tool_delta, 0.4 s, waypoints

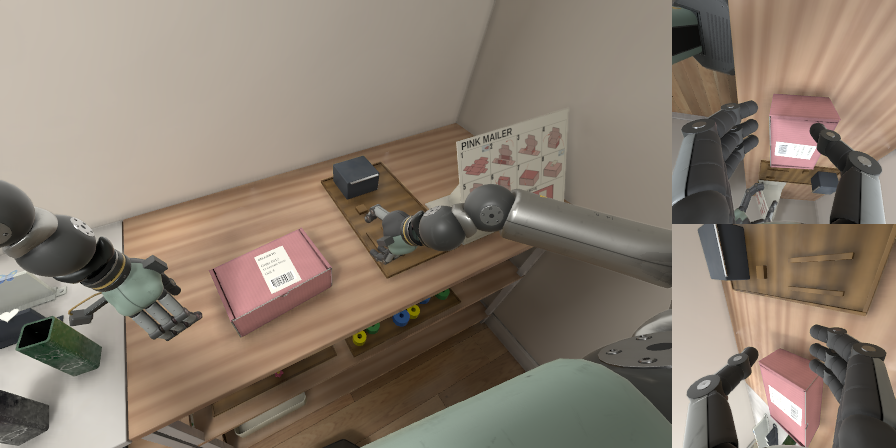R 97 562 469, -36 74 57, 40 67 -63, 60, tips 0 -40 145, 23 38 147, 0 38 146, -23 38 147. L -294 525 264, 23 96 14, -53 0 85, 60, tips 0 40 145, 23 -38 147, 0 -38 147, -23 -38 147. Base. Head -20 48. Camera 1572, 0 75 67, 100 0 0

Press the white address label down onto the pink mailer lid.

R499501499500500500501t500500500i500500500m500500500r500500500 L501500499500500500499t500500500i500500500m500500500r500500500 B500500500
